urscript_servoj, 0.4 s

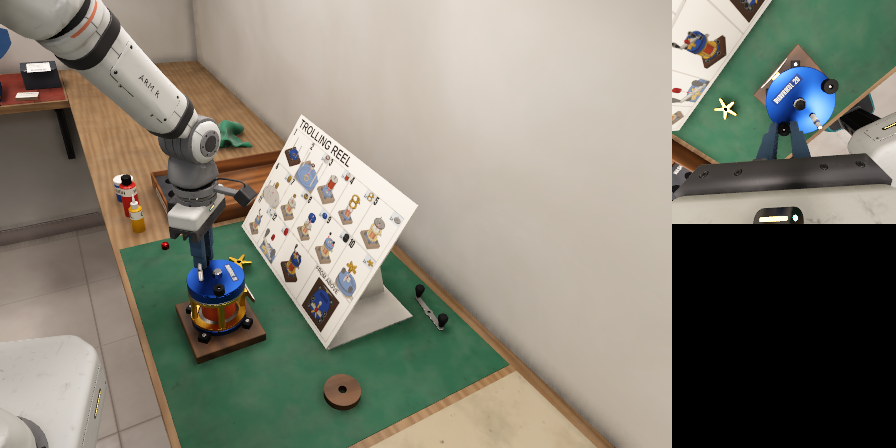R joints -49 15 125 0 40 74, 328 310 933, 0 0 -100, -42 -91 0, 17. Torso joints 471. Base. Camera 365 -365 1450, 23 80 -55, 97 -23 7
servoj([-0.8576, 0.2700, 2.1778, -0.0022, 0.6900, 1.2977])
rq_move(217)
set_torso([0.471])
set_base([0.000, 0.000, 0.0000])

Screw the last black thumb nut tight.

servoj([-0.8590, 0.2702, 2.1751, -0.0058, 0.6953, 2.2436])
rq_move(254)
